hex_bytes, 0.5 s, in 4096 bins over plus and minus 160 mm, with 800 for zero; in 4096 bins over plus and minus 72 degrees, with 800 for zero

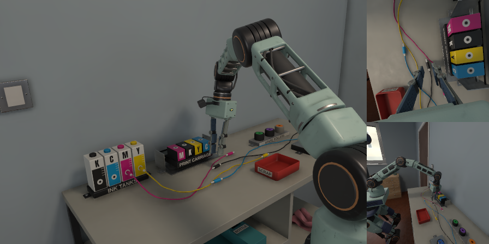R 97 422 992, -14 98 -12, -67 0 75, 26. Base. Camera 496, -2 30 95, 100 6 0

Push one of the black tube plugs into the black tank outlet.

7CF7FB82080E7F77DBCF0800800800
